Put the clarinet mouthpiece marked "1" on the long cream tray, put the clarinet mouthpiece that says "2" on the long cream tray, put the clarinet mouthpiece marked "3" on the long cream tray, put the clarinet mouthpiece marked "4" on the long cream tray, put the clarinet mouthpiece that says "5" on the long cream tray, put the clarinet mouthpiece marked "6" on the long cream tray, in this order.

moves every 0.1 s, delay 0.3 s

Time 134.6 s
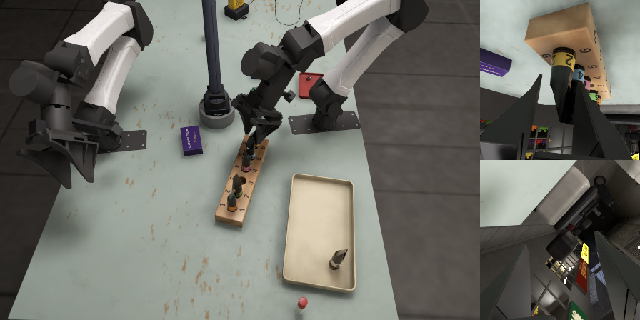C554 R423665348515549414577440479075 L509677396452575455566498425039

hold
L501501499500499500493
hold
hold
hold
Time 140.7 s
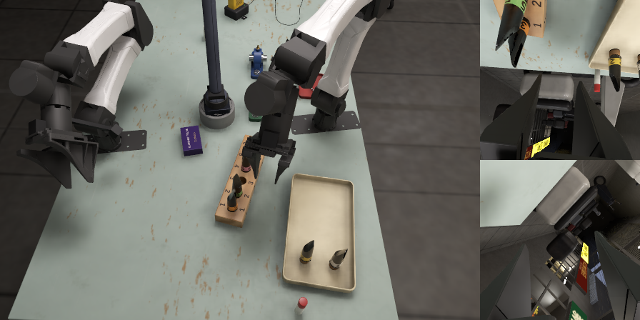C554 R423665348515549414577440479075 L512662358485575435597498476040

L486506501499499501500
L492503499
hold
hold
L498505493500500500500
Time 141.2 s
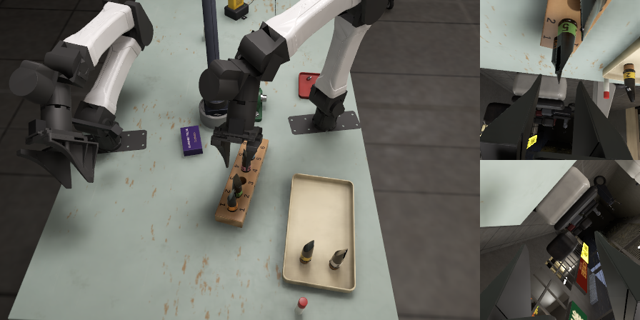C554 R423665348515549414577440479075 L500664364487574434598500481040

L497510486501500500500
L496518480
L497524476502500499500
L497527476
L497527479
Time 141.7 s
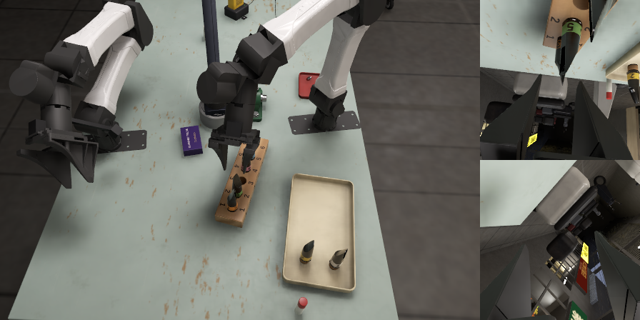C554 R423665348515549414577440479075 L499665362487573433598501481040

L498523483
L499517488
L500511493
hold
L501504499
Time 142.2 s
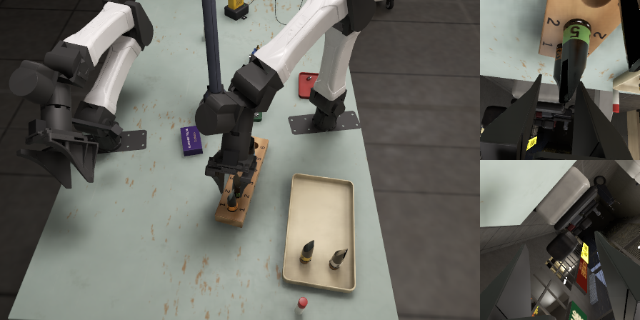C554 R423665348515549414577440479075 L498674353487574434598500481040

hold
L501504499501500499478
hold
hold
L500502500500500500496
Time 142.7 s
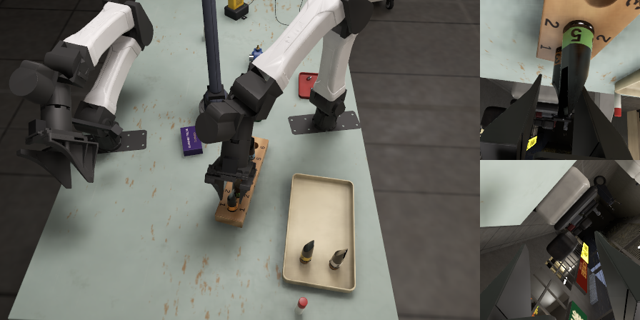C554 R423665348515549414577440479075 L498676351487574434598501481040

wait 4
L500494499
L500486499500500501500
L500476499
L502470499499500501500
L515472497499500500500
L531478495
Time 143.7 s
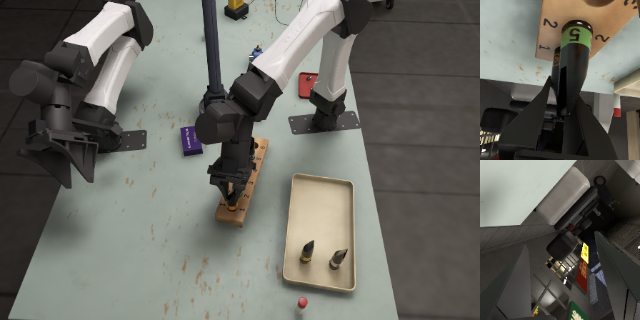C554 R423665348515549414577440479075 L498676351488575435598500482020

L546486490500498500500
L555493487499498500500
L561500487500497499500
L563503488500498499500
L564502488500498499500
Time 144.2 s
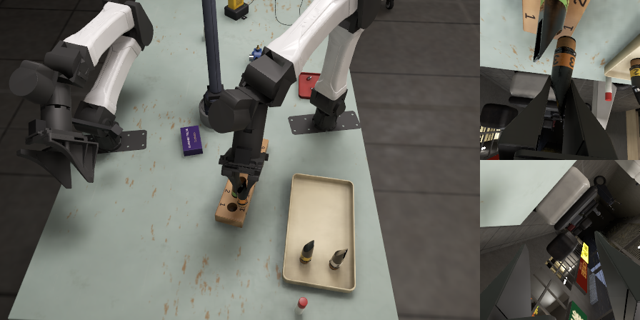C554 R423665348515549414577440479075 L509666348489574434599500483020

L564502487500498499500
L564502487500497498500
L563505487
L557511488500498499500
L547516489501498499500
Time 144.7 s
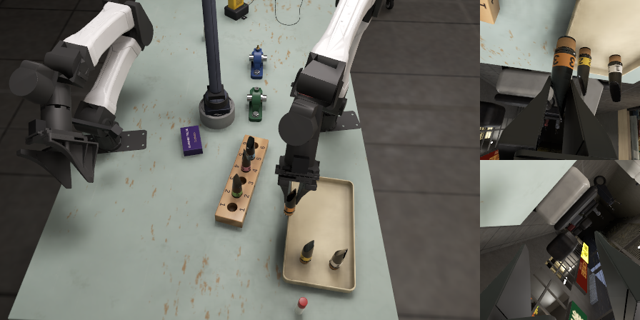C554 R423665348515549414577440479075 L534667344492575434599498486020

L531518493
L518517496
L509513499
L503507499
hold
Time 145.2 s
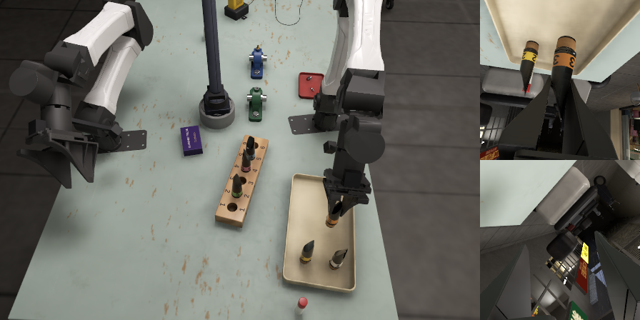C554 R423665348515549414577440479075 L556672339496576435599496489020

hold
L502505499
L501510499499500500500
L501513499
L501512499
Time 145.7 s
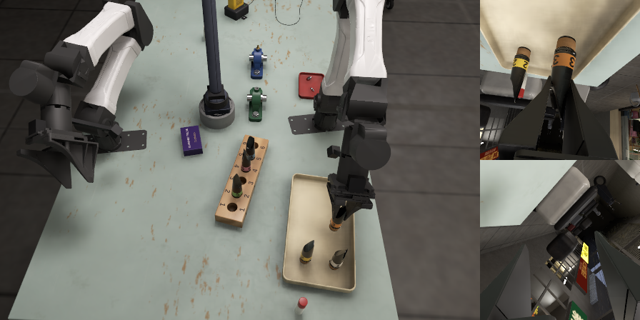C554 R423665348515549414577440479075 L558675339496576435599496489020

L501510499
L501508499
hold
L500503499500500500520
hold
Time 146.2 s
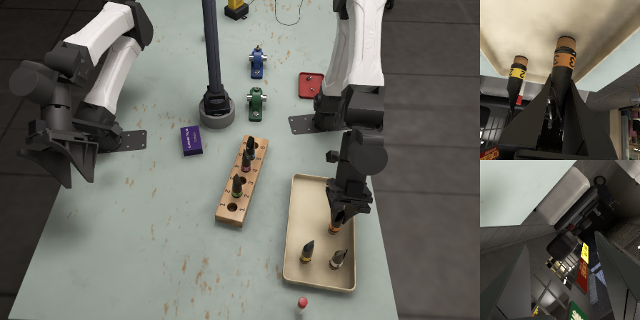C554 R423665348515549414577440479075 L558680339496576435599496490020

hold
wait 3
L502493504499500500500
L501484510499501500500
L495477526499504500500
L487477540501508500500
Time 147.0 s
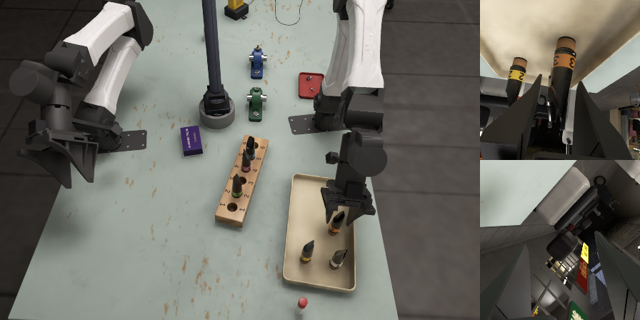C554 R423665348515549414577440479075 L558680339496575435599496490040

L477480551501513499500
L468485556502518499500
L463489558502520499500
L461490558501520499500
L459489558500521500500
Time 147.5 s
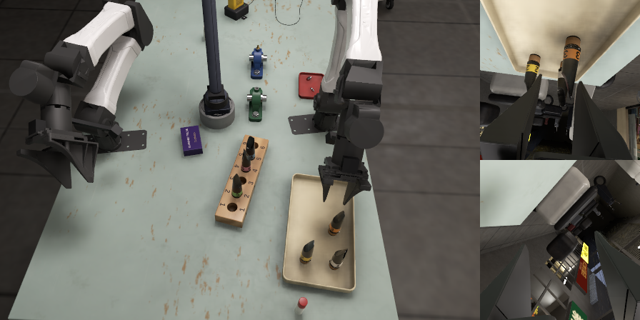C554 R423665348515549414577440479075 L554672350492575435598495482040

L459487558500521501500
L459487559501521501500
L459488560502521500500
L460490556502518500500
L462492547501515500500
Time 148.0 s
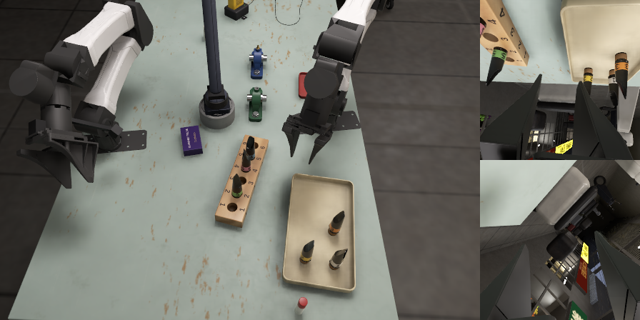C554 R423665348515549414577440479075 L536666373472575440589496454040

L470499533500509501500
L478506519500505500500
L487506508
hold
hold
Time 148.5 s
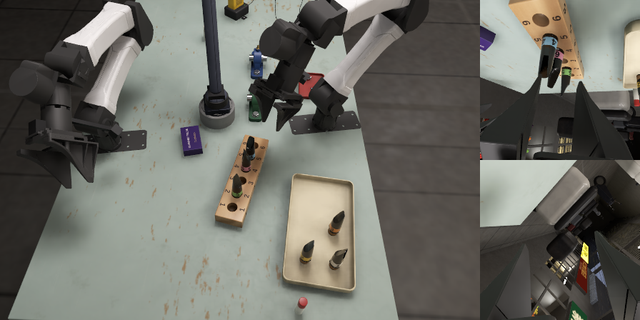C554 R423665348515549414577440479075 L519663395458576451575498433040

hold
L496506495
L492511490
L486518484
L483522480
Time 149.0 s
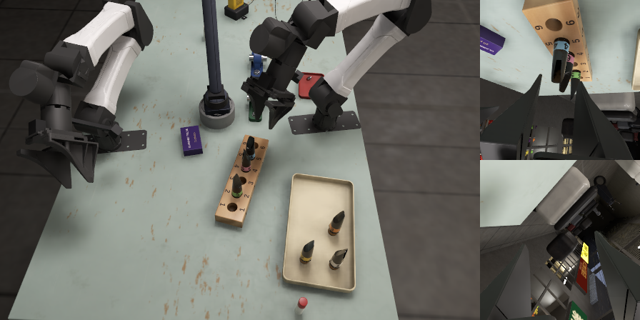C554 R423665348515549414577440479075 L516664397457576451574498432040

L483525480
L486525483
L490522488
L493517491
L495511495
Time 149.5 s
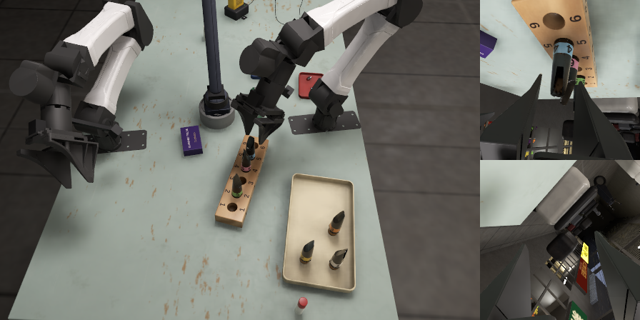C554 R423665348515549414577440479075 L510672390457576451573498432040

hold
hold
hold
L501503500500500500478
hold
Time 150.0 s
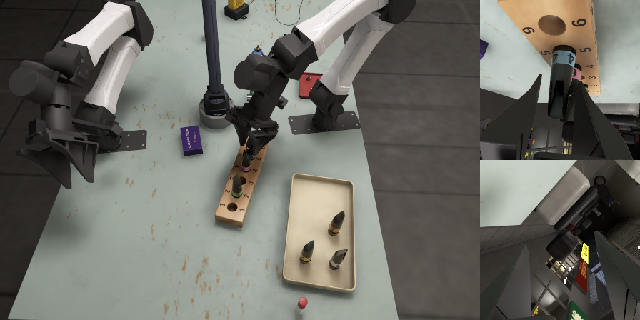C554 R423665348515549414577440479075 L507677387457576451574498432040

hold
L501502500501500500494
hold
hold
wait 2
L500494501500500500500
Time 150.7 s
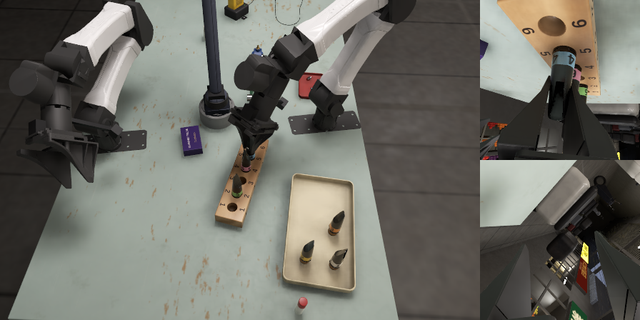C554 R423665348515549414577440479075 L507677387457576451574498432021

L500485500
L502472497
L505463494499500501500
L516465480499497500500
L528475464499493499500
L536488451500491498500
L539498444500490499500
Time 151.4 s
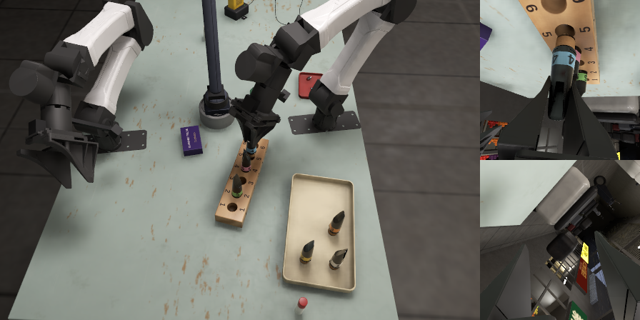C554 R423665348515549414577440479075 L508668386457576451574498433021

L540503442500489499500
L541504440500489499500
L540503440499489499500
L540505442499489499500
L537510449500490499500
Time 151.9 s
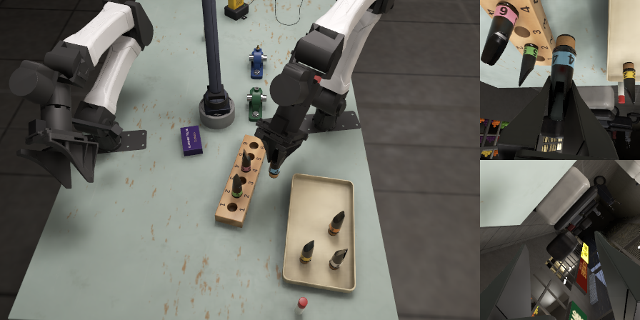C554 R423665348515549414577440479075 L526666362467577446583496445021

L531515458500492499500
L522519472500495499500
L513519483500497499500
L506513491500499500500
hold
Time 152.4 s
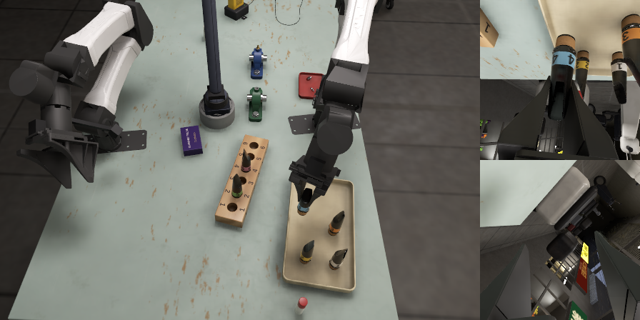C554 R423665348515549414577440479075 L540672343476578442590495456021

hold
hold
L501507499
L501512499
L500515500
L500514500
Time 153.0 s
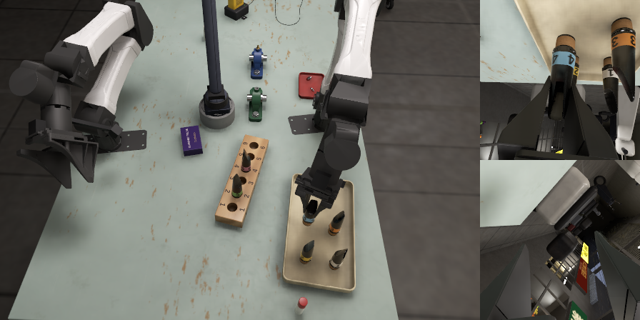C554 R423665348515549414577440479075 L542674341477578442590494457021

L501512499
L500510498
hold
L500503499500500500519
hold
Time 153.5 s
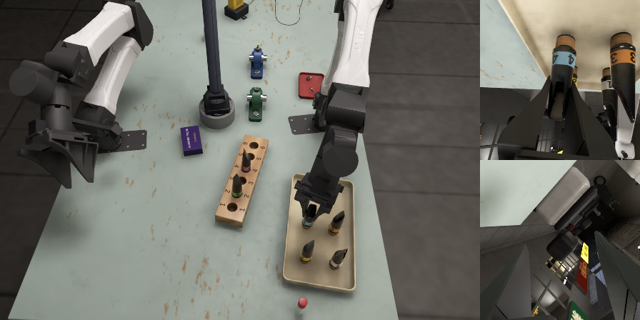C554 R423665348515549414577440479075 L542680341477578442590494457021

hold
hold
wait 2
L500492499500500500500
L498480498499500500500
L496463499499502500500
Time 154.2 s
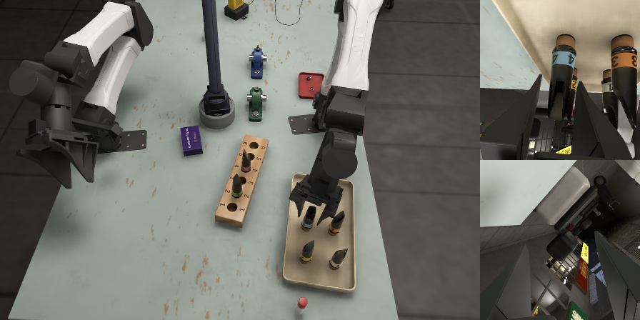C554 R423665348515549414577440479075 L542680340477578442590494457040

L492449502499504501500
L483446512499507501500
L473453525499508501500
L464473539500509500500
L458490548500510500500
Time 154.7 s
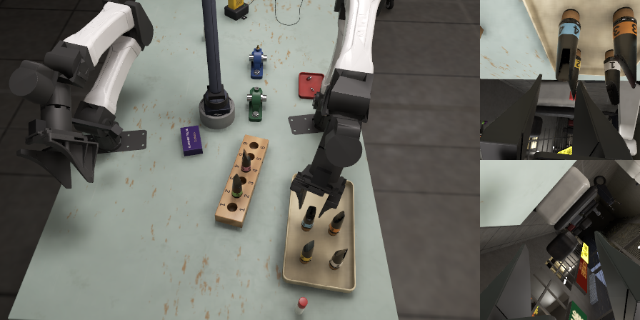C554 R423665348515549414577440479075 L540668340475578442589495455040

L454501550499510501500
L454506550499510502500
L456511544500508501500
L460514535500507501500
L469514523
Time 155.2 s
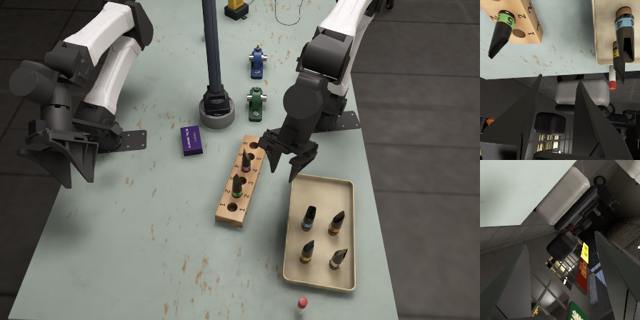C554 R423665348515549414577440479075 L523660357466577446582495442040

L478512513
L487509505500501500500
hold
hold
hold
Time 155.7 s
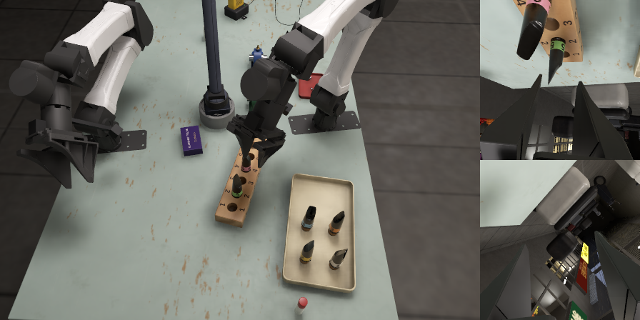C554 R423665348515549414577440479075 L508665369461576448577496436040

L495506495
L491510489500500500500
L485518484501501500500
L483523481
L483526479
L485525481
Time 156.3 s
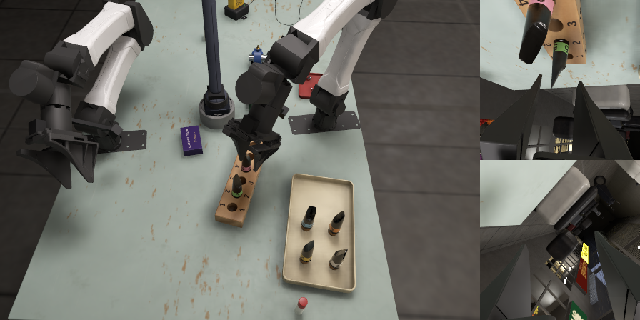C554 R423665348515549414577440479075 L507667367461577449577496436040

L488521486
L492517491
L496512495
hold
hold
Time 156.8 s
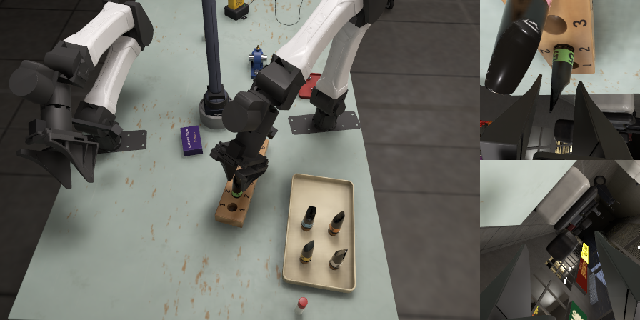C554 R423665348515549414577440479075 L500676360460576449576497436040

hold
L501504500500500500478
hold
hold
L501503500501500499497
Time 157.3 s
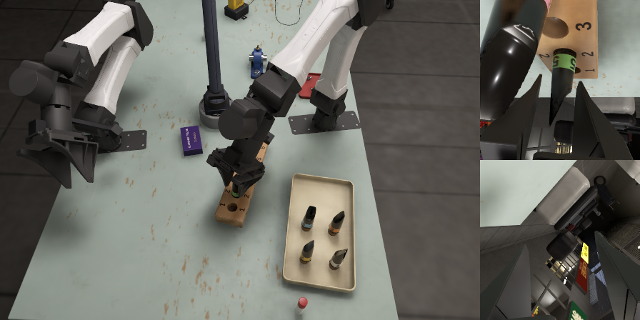C554 R423665348515549414577440479075 L499679358460576449576497436040

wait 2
L501495500500500500500
L500487500
L500477499
L503470499
L515472500500499500500
L531479500500497500500
